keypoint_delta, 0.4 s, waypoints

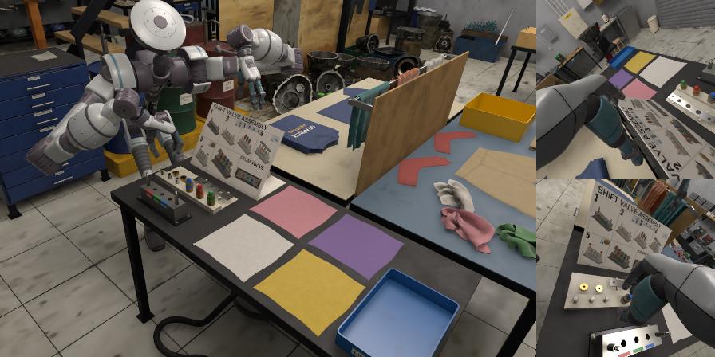R -365 761 1364, 1 100 -1, 93 0 37, 42, tips 21 27 153, 30 89 155, 6 89 154. L -50 597 1546, 0 100 0, -54 0 84, 119, tips 22 14 152, 30 -130 154, 6 -130 154. Base. Camera 941, 3 53 85, 100 -5 0

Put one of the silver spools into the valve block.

R516513514511500489488501512t500500500i500500500m500499500 L500500500
